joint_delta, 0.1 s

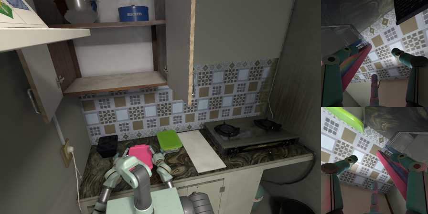R joints 22 0 -14 113 10 -64 -61, 649 -118 1009, 98 11 -15, -11 99 2, 89, tips 0 -53 147, 48 22 146, -46 27 146. L joints 28 13 -22 108 23 -56 -59, 671 107 1008, 94 -30 -15, 30 95 -2, 90, tips 0 53 147, 48 -22 146, -45 -26 147. Torso joints 378. Base. Camera -348 -10 1864, 89 -15 -43, -19 -98 -4

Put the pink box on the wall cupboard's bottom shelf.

R569471521551572353513501t500500500i498507500m500500500 L564489516553570361545501t500500500i498493500m500500501 B500500500
